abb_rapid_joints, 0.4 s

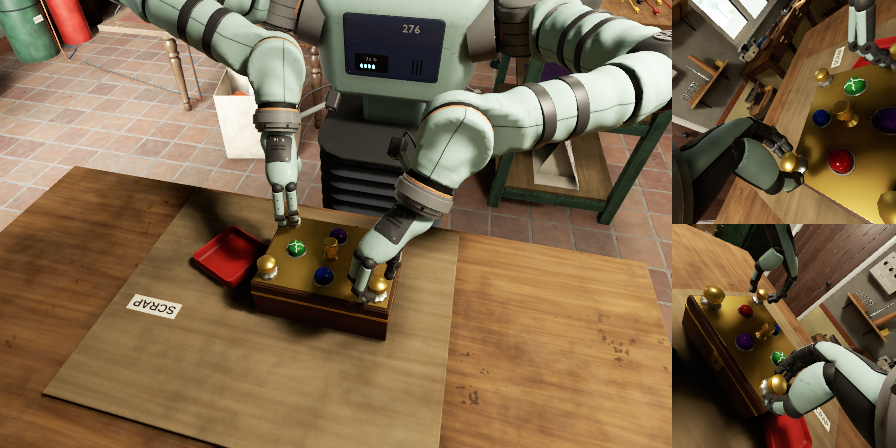R joints 115 59 -96 118 87 -71 101, 504 -78 116, -1 0 -100, 97 22 -1, 27, tips 13 20 104, 20 59 106, 5 59 105. L joints 99 52 -79 90 97 -64 50, 604 74 117, 0 2 -100, -85 53 1, 28, tips 12 -19 104, 20 -59 105, 5 -60 106. Torso joints 211. Base. Camera 946 119 558, -68 -20 -70, -26 97 -2
T_ROB_R: MoveAbsJ [114.7,59.0,-96.0,118.2,87.5,-71.0,100.5], vmax, fine, tool0;
T_ROB_R: g_MoveTo 26.7;
T_ROB_R: Set_thumb [13.2,20.0,104.3];
T_ROB_R: Set_index [20.5,59.2,105.5];
T_ROB_R: Set_middle [5.1,59.3,105.5];
T_ROB_L: MoveAbsJ [99.3,52.3,-79.0,90.4,96.9,-64.4,50.4], vmax, fine, tool0;
T_ROB_L: g_MoveTo 27.6;
T_ROB_L: Set_thumb [12.2,-19.5,104.4];
T_ROB_L: Set_index [19.8,-59.3,105.0];
T_ROB_L: Set_middle [5.1,-60.0,105.5];
Set_torso [211.3];
Set_base [0.0,0.0,0.0];

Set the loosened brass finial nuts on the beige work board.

T_ROB_R: MoveAbsJ [129.8,40.2,-110.3,106.6,114.9,-95.2,155.9], vmax, fine, tool0;
T_ROB_R: g_MoveTo 26.9;
T_ROB_R: Set_thumb [13.3,19.9,104.3];
T_ROB_R: Set_index [20.4,58.9,105.5];
T_ROB_R: Set_middle [5.7,59.3,105.5];
T_ROB_L: MoveAbsJ [91.0,42.9,-62.6,64.8,135.8,-84.0,-21.7], vmax, fine, tool0;
T_ROB_L: g_MoveTo 27.8;
T_ROB_L: Set_thumb [12.4,-19.9,104.5];
T_ROB_L: Set_index [19.7,-59.5,105.0];
T_ROB_L: Set_middle [5.1,-59.9,105.5];
Set_base [0.1,0.2,0.0];
